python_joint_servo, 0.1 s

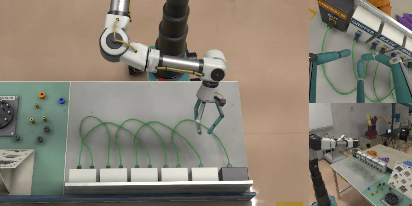R joints 76 18 -92 95 -140 87 -2, 608 13 182, 57 -14 -81, -16 -99 6, 19, tips 0 -31 199, 7 4 199, -8 5 200. Torso joints 495. Base. Camera 1172 -298 1753, -40 8 -91, 11 99 4
arm.servo_j([1.330, 0.317, -1.598, 1.660, -2.447, 1.521, -0.031])
arm.gripper.move(0.019)
arm.move_thumb(0.000, -0.031, 0.199)
arm.move_index(0.007, 0.004, 0.199)
arm.move_middle(-0.008, 0.005, 0.200)
torso.move(0.495)
base.move(0.000, 0.000, 0.000)

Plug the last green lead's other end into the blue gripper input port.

arm.servo_j([1.330, 0.316, -1.598, 1.659, -2.447, 1.520, -0.031])
arm.gripper.move(0.024)
arm.move_index(0.012, 0.007, 0.199)
arm.move_middle(-0.013, 0.007, 0.200)
